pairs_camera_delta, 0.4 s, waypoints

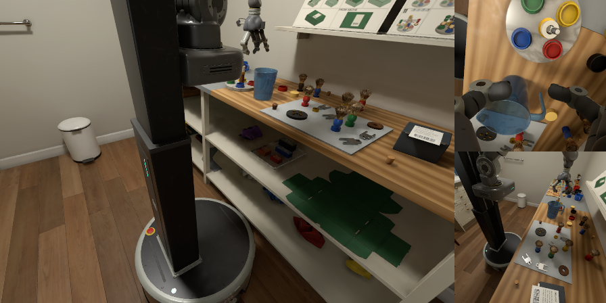R 130 -535 1137, -3 83 55, 62 -42 66, 47, tips 0 -36 158, 30 122 160, 0 34 160, -30 124 157. Base. Camera 1226, 3 -84 -55

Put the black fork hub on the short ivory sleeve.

position x=+50 y=+70 z=-77 rotation rx=-1.2 ry=+25.5 rz=+17.0 grip=+1 thumb thumb_x=+0 thumb_y=-1 thumb_z=+0 index index_x=+0 index_y=+4 index_z=-3 middle middle_x=+0 middle_y=+0 middle_z=+0 ring ring_x=+0 ring_y=+0 ring_z=+0 | base forward=+0 left=+0 turn_left=+0.0
